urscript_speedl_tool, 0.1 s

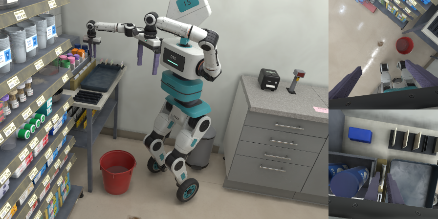R -481 830 2222, 2 99 14, 99 0 -12, 20. L -26 571 1444, 0 100 0, -62 0 78, 128. Base. Camera 952, 6 49 87, 99 -12 0

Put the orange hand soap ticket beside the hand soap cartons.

speedl(in_tool([0.089, 0.042, -0.063, 0.00, 0.00, 0.00]), a=5) # right
rq_move(216) # right
speedl(in_tool([0.000, 0.000, 0.000, 0.00, 0.00, 0.00]), a=5) # left
rq_move(0) # left
set_base([0.000, 0.000, 0.00])
